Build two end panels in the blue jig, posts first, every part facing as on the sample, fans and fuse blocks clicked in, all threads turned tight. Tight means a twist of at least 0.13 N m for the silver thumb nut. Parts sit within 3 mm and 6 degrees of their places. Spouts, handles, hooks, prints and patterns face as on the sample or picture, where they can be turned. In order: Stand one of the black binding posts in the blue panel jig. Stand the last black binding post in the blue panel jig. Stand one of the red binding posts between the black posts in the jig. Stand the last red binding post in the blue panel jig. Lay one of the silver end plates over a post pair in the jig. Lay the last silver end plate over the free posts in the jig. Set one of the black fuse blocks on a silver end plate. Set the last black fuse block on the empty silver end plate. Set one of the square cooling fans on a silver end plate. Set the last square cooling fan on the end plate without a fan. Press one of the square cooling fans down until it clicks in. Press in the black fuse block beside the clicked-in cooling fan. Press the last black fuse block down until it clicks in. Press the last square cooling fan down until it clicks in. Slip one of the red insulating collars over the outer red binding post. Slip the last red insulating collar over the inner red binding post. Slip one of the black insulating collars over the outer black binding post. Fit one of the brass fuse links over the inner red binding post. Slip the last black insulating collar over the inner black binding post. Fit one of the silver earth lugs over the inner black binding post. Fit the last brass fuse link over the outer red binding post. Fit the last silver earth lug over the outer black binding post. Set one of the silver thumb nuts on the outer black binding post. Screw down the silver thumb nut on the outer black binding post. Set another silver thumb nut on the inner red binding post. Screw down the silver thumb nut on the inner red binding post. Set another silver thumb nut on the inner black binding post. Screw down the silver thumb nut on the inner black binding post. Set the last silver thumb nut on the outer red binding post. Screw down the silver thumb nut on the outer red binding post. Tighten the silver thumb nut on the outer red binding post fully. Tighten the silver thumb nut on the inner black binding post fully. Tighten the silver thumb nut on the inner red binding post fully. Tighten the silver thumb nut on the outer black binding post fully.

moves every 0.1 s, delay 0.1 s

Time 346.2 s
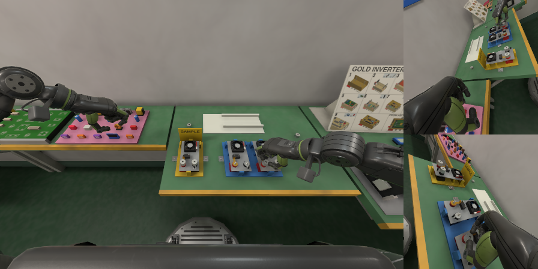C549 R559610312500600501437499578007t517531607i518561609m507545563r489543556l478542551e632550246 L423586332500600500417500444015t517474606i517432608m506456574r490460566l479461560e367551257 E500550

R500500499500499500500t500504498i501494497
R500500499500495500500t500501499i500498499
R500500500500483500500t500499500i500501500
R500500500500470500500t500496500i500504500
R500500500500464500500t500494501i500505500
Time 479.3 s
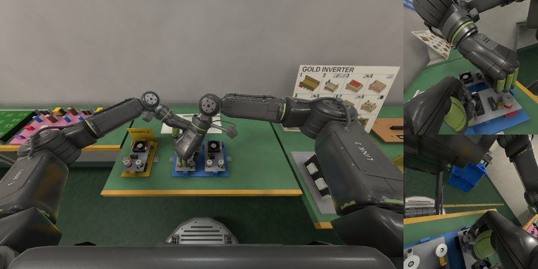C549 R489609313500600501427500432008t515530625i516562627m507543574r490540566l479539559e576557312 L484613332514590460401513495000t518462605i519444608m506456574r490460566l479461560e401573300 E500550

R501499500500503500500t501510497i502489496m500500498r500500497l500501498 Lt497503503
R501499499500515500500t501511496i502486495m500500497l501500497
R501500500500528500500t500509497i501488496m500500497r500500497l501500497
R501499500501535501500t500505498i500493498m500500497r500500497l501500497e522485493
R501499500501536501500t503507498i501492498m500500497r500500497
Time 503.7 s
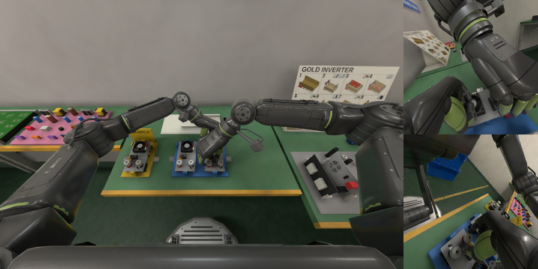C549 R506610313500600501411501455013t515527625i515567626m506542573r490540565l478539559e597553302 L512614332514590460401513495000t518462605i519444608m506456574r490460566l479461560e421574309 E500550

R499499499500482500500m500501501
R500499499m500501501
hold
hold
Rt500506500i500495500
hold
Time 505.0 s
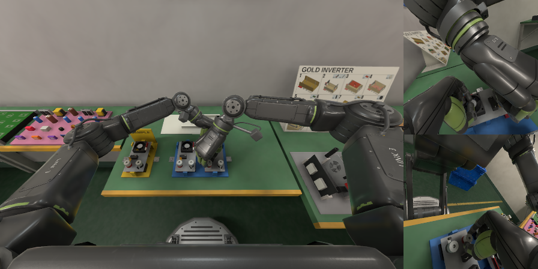C549 R506610313500600501424501435005t514532624i515561625m506544572r490540564l479539558e591555306 L512614332514590460401513495000t517462605i519444608m506456574r490460566l479461560e421574309 E500550

Rm500500497l501501498
Rt505528489m500500497r500500497l500500498
hold
Rm500500497r500501497l500500498 Lt497504503
R500499500500503500500
R500499500500508500500t506528489m500500497r500501497l500501498
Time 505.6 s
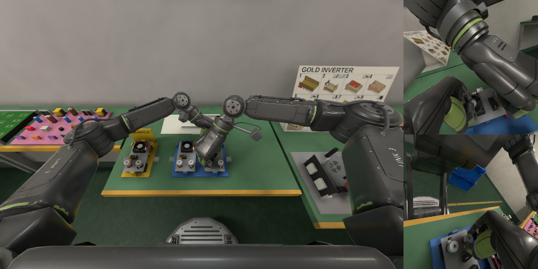C549 R506610313500600501424501435005t514532624i516561625m506544567r490540560l479539554e591555306 L512614332514590460401513495000t517462605i519444608m506456574r490460566l479461560e421574309 E500550

R500499500500513500500
R500499499500515500500m500501497r500501498l500501498
R500499499500515500500
R501499498500514500500 Lt496505504
R501499498500514500500r499501499l500501499e508493495
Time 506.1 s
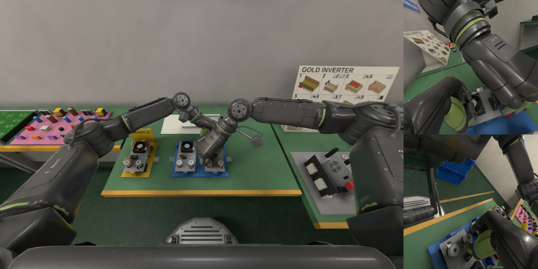C549 R506610313500600501411500454005t513533624i516560625m506545563r490542557l478541551e596554303 L512614332514590460401513495000t518462605i519444608m506456574r490460566l479461560e421574309 E500550

R500499498500514500500
R500499498500515500500
R500499498500514500500t510528488i504476489r500501500
R500499498500514500500
R500499498500515500500
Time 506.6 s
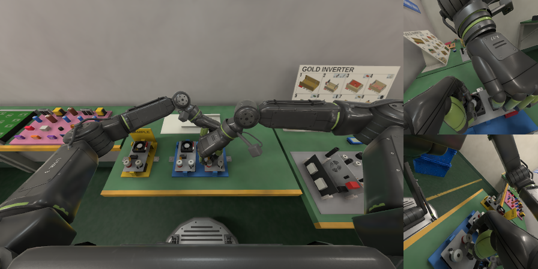C549 R506609313500600501402500480005t511533624i518560625m506545563r490543556l478542550e600550300 L511614332514590460401513495000t518462605i519444608m506456574r490460566l479461560e421574309 E500550

R500499498500515500500
R500499498500514500500t511527489i501475489
R500499498500514500500e504493497
R500499499500514500500t513527489
R500499499500512500500
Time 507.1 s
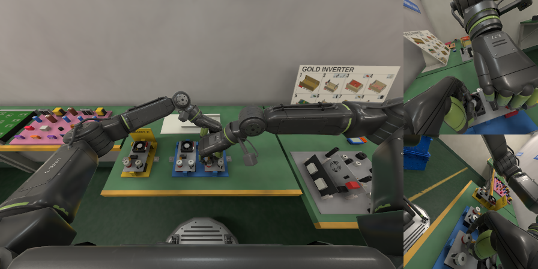C549 R506609313500600501400500505004t511534623i520560625m506545563r490543556l478542550e602547298 L511613332514590460401513495000t518462605i519444608m506456574r490460566l479461560e421574309 E500550

Rt515527488i501475488
hold
R499499499
Rt515528488i504477490
hold
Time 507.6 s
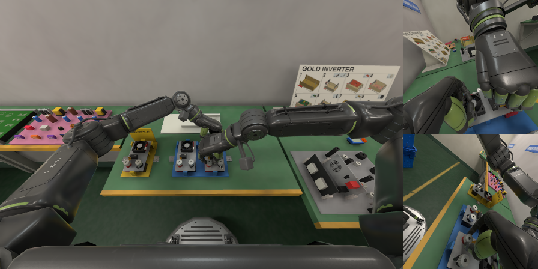C549 R506609313500600501401499515005t513532624i516560625m506545563r490543556l478542550e603546298 L512613332514590460401513495000t518462605i519444608m506456574r490460566l479461560e421574309 E500550

R500499499500504500500
R500499499500510500500
R500499499500514500500
R500499499500515500500
R500499499500513500500 Lt496505503
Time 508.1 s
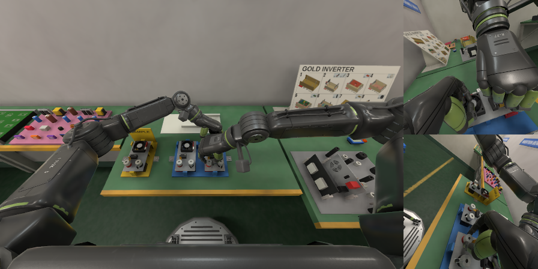C549 R506609313500600501403499526006t516532624i516560625m506545563r490543556l478542550e603546298 L511613332514590460401513495000t518462605i519444608m506456574r490460566l479461560e421574309 E500550

hold
Lt495505503
hold
hold
R500499500500507500500
R500499500500513500500
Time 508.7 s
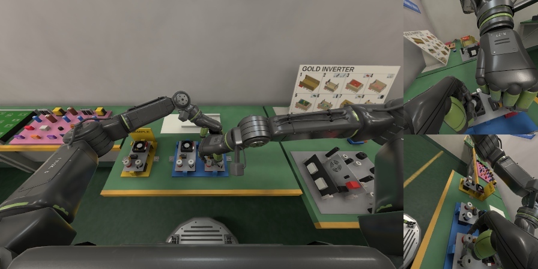C549 R506609313500600501407499537006t515532624i516560625m506545563r490543556l478542550e603548298 L512613332514590460401513495000t517462605i519444608m506456574r490460566l479461560e421574309 E500550

R500499499500515500500
R500499499500513500500
R500499500500509500500
hold
hold
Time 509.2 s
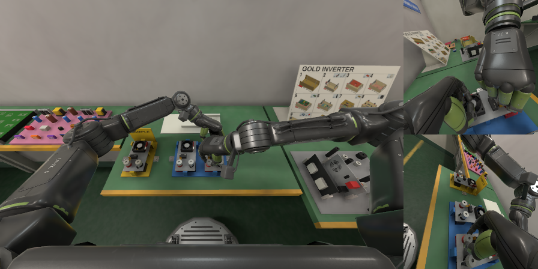C549 R506609313499600501417499555006t515532624i517560625m506545563r490543556l478542550e602550299 L512613332514590460401513495000t517462605i519444608m506456574r490460566l479461560e421574309 E500550

R500499500501499500500t510522492i502482493e501496500
R500499499501498500500t503508498i500494498
R500499500500497500500t500499500i500501500 Lt496504504
R500500500500495500500t500497500i500503500
R500500499500485499500t501495500i500505500e501487499
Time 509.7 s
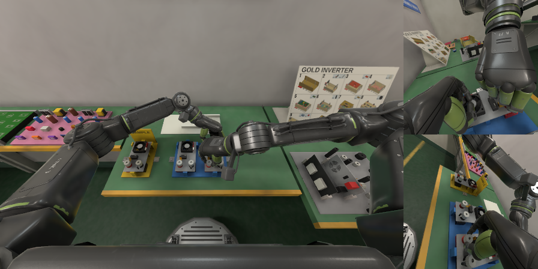C549 R506610313499600501415499552007t514531624i517561625m506545563r490543556l478542550e602550299 L512614332514590460401513495000t517462605i519444608m506456574r490460566l479461560e421574309 E500550

R500500499500473499500
R500499500500468500500
R500499500500467500500i499501500m500499505r500498503l501498504
R499498500500467500500m500499506r500499503l500499503e495512505 Lt497505503
R499498499500466500500m500500506r500498506l501498506e494530506
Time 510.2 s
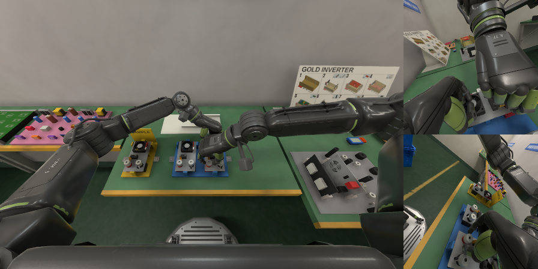C549 R506610313500600501400500510014t514526624i516566625m506545564r490543556l478541551e602543299 L511614332514590460401513495000t517462606i519444608m506456574r490460566l479461560e421574309 E500550

R500500499500460500500i499501500m500500504r500499503l500499503e488535509
R500500499500454500500m500501504r500500502
R499498499500466501500m500500502r500500502l500500502
R499499499500485500500m500500502
Rm500500502r500500502 Lt496505504
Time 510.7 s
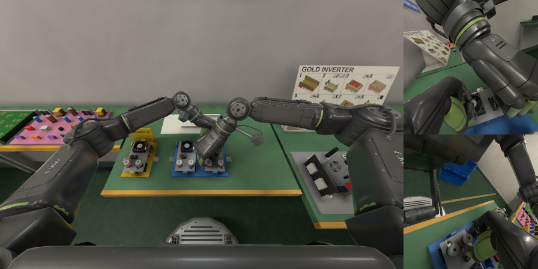C549 R506609313499600501417500445015t514526624i515567625m506544571r490541562l478539556e594556304 L512614332514590460401513495000t518462605i519444608m506456574r490460566l479461560e421574309 E500550

R501499499500500500500r500500502l501500502
Rm500500502r500500502
Rt501503500i500497500r500499502
Rt501504500i501496500
Rt501509498i501491498m500500499r500499500l500500499
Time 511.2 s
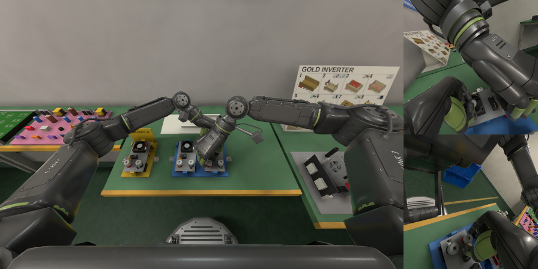C549 R506609313499600501418500442013t515527624i515566625m506544574r490541565l479539559e594556304 L512614332514590460401513495000t518462605i519444608m506456574r490460566l479461560e421574309 E500550

Rt500504500i500496500m500500501r500500501l500500501
Rt500498500i500497500
Rt501507498i501494498m499500500r500500499l501500500
Rt502518494i503484494m500500497r500500497l501500497
Rt502526490i504476489
Rm500500497r500500497
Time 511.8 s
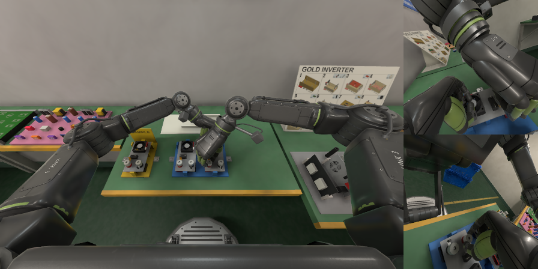C549 R506609313499600501418500442006t516532623i516561625m506544572r490540564l479539558e594556304 L512614332514590460401513495000t518462605i519444608m506456574r490460566l479461560e421574309 E500550

Ri502476489m500500497r500500497l501500497
R499499499t503524491i497478490m500500497
Rt505524490m500500497r500500497
Rt507525490i501479491m500500497r500500497l500500498 Lt496505503
hold
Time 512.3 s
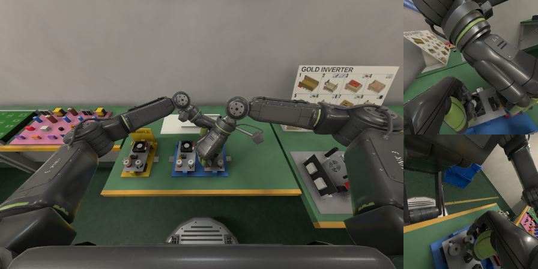C549 R506610312500600501419500442003t513533623i518558624m506544568r490540560l479539555e593556305 L511614332514591460401513495000t517462606i519444608m506456574r490460566l479461560e420574310 E500550

Rt507525490i503480491m500500497r500501497l500500498 Lt496504503
R497499504501506500500
R497499504501512500500
R497499504501515501500m500501498r499501499l500501499
R497499504501516501500 Lt497503503
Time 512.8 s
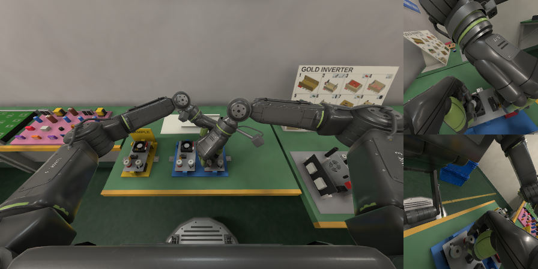C549 R506610312500600500412500452004t513532623i517558624m506544564r490541557l479540552e596556303 L511614332514591460401513495000t517463605i519444608m506456574r490460566l479461560e420574310 E500550

R497499504501517501500t509526490r500501499
R497499505501517501500
R497498506501516501500i502482492r500502499l500501499
R499498507501516500500t497517492i503481491e506491496 Lt498503503
R500498507501516500500t496512495
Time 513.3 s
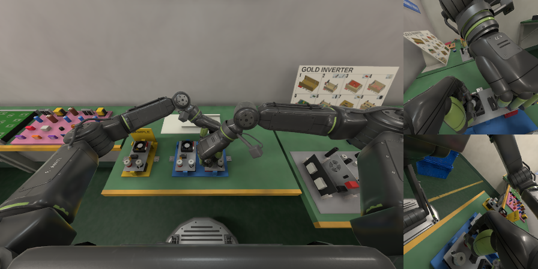C549 R506610311500600500403500476000t523546619i517554622m506545563r490542556l478541551e600555301 L511614332514591460401513495000t516461605i519444608m506456574r490460566l479461560e421574310 E500550

R501499508502516500500l500501500
R501499508502516501500t496513494i503481492
R501499508501517501500t493493503i499505502m500499511r500497510l501498509 Lt499505503
R501499508501517500500t494503500i500495499m500499509r500497508l501498507 Lt499505504
R501499507501516500500t493495503i498502501m500499509r500498508l501498507
